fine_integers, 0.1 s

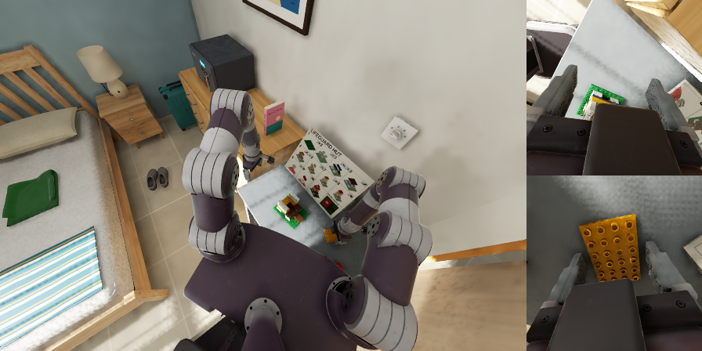R 362 -204 18, -1 0 -100, 90 44 -1, 80. L 422 284 204, 1 0 -100, 100 -9 1, 94. Base. Camera 6 30 936, 48 23 -85, 43 -90 0
36204,-20402,1751,-16597,-26546,124,7982,42218,28434,20360,23129,21204,164,9400,0,0,0

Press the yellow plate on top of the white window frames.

36189,-20425,1478,-16611,-26557,115,7982,42196,28460,20358,23133,21208,166,9400,8,-4,0
